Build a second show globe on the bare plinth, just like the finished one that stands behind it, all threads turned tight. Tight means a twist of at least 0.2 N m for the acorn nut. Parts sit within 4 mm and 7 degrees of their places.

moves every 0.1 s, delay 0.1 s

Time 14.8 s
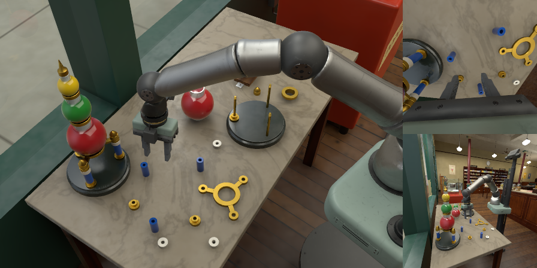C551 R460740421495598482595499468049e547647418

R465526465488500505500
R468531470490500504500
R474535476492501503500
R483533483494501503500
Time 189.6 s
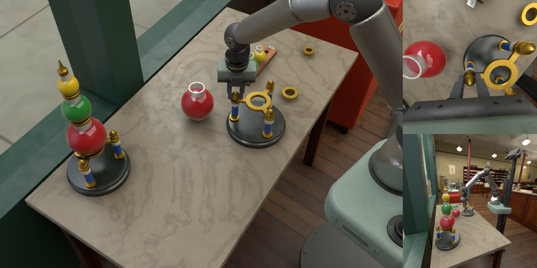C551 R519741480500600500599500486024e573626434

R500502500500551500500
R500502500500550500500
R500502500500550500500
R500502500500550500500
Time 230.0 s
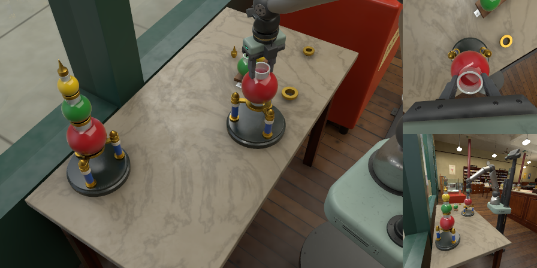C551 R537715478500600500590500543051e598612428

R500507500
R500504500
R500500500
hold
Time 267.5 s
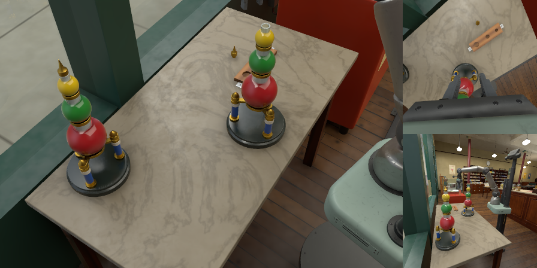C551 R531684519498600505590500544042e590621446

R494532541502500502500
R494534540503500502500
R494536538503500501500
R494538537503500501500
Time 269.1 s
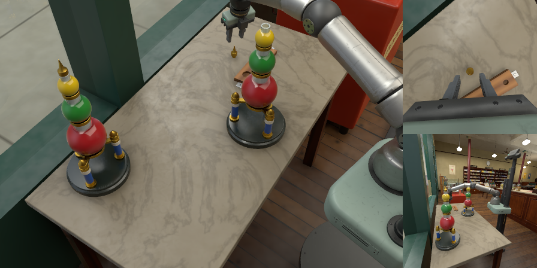C551 R524752567493599515590500544042e574673484

R500506500
hold
hold
hold
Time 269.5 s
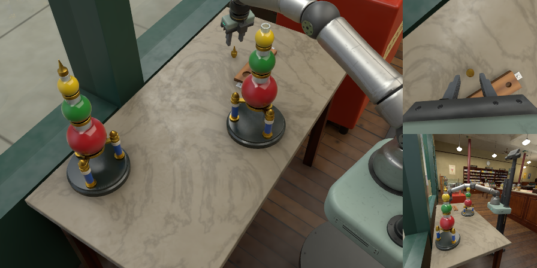C551 R524755567493598516590500544042e574673484

R500509500
R500518500
R500526500
R500528499
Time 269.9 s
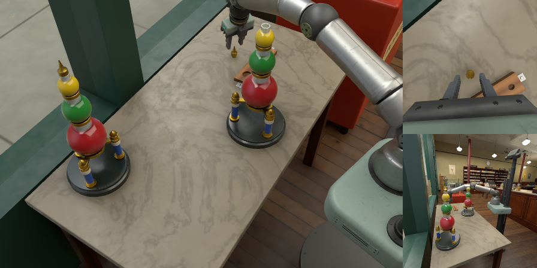C551 R524760567493598516590500544042e574675484

R500523500
R500514500
R500506500
R500502500
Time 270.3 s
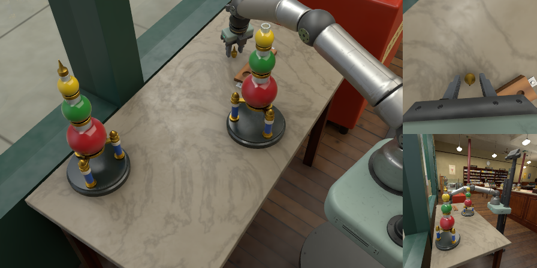C551 R524769567493598516590500544042e573681485

hold
R500500500500500500460
R500500500500500500460
R500500500500500500460
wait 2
R500500500500500500473
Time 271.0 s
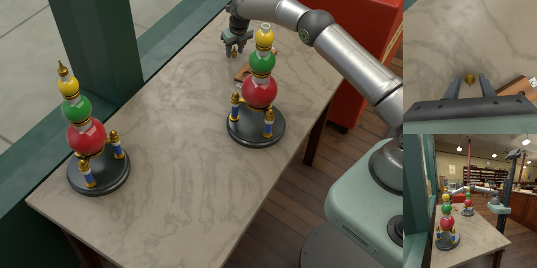C551 R524769567493598516590500544027e573681485

hold
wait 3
R500490500
R500478499
R500463497
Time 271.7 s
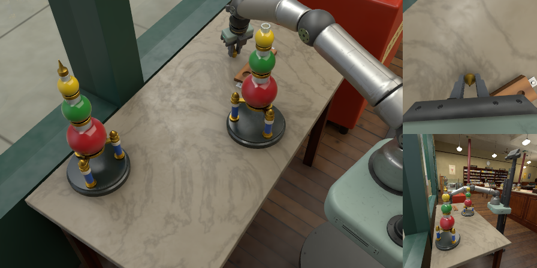C551 R524768567493598516590500544023e573680485

R501454494
R502448490
R502448486
R502449482
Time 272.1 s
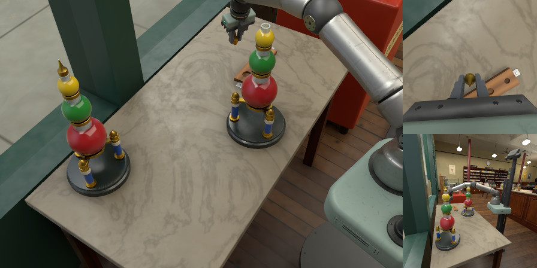C551 R524749565492598516590500544023e575666481

R503450479
R504451476
R504453474
R504454471
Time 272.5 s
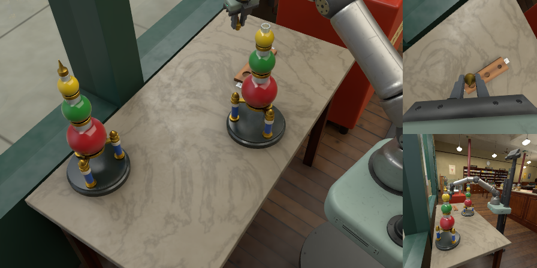C551 R525727556492598516590500544023e578648472

R505455469
R505457468
R505459466
R505460464
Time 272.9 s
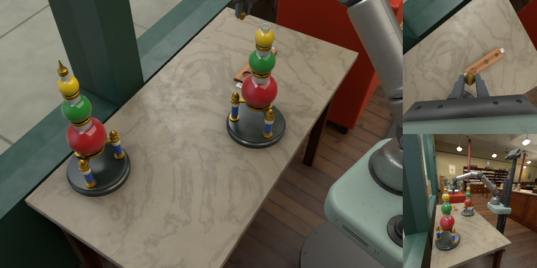C551 R528707542492598516590500544023e583632460

R506460463
R505462462
R505464461
R506465459
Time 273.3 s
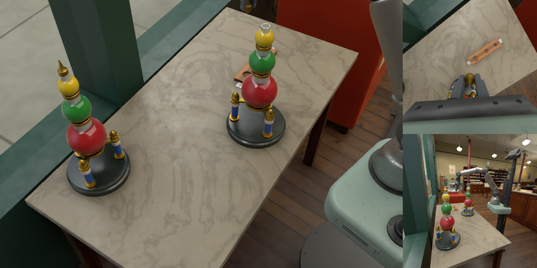C551 R530690526492598516590500544023e590620446

R506465458
R506467457
R506470456
R506472454
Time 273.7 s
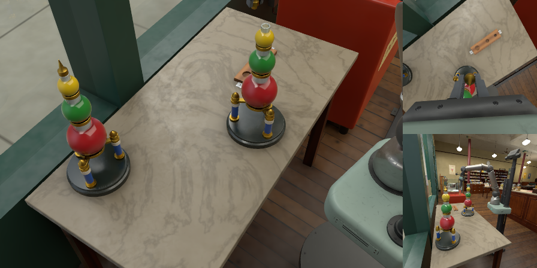C551 R533674507492598516590500544023e599612432

R507474454
R507480456
R505488460
R503499471
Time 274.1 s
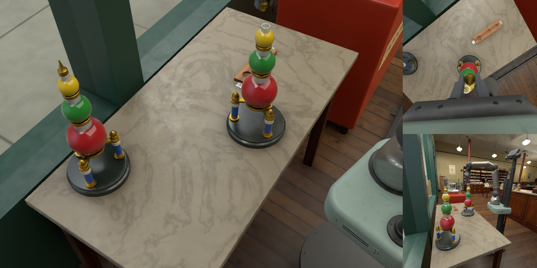C551 R536664487492598516590500544023e610607420

R502508484
R501510494
R500506498
R500503500
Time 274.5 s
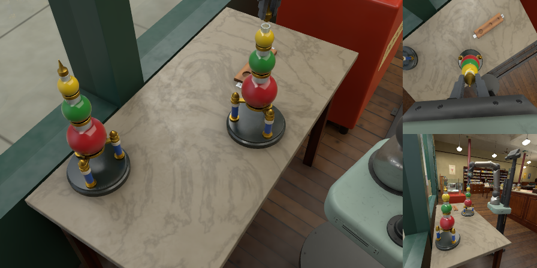C551 R537665479493598516590500544023e614606416

R500501500
hold
hold
R499503500
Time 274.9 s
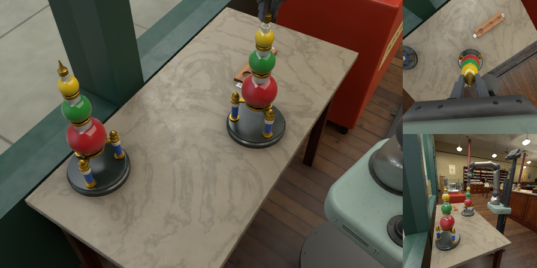C551 R537666479493598516590500544023e614606416

R499507500
R499509500
R500509500
R500509500
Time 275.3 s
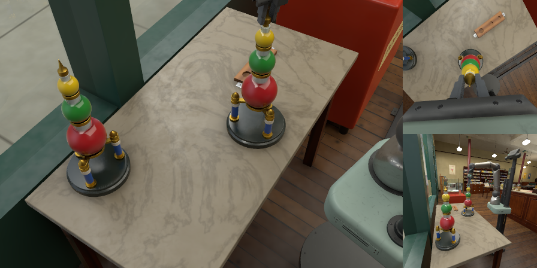C551 R537669479493598516590500544023e614606416

R500507500
R500504500
hold
hold
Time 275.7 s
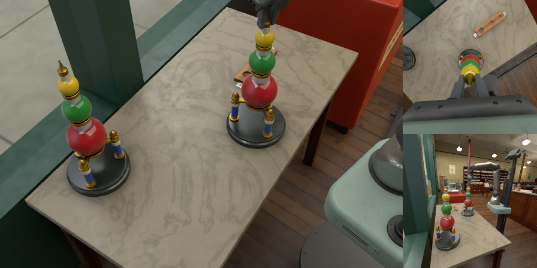C551 R537672479493598516590500544023e614606416

R500501500500500500513
hold
hold
hold
R500495500
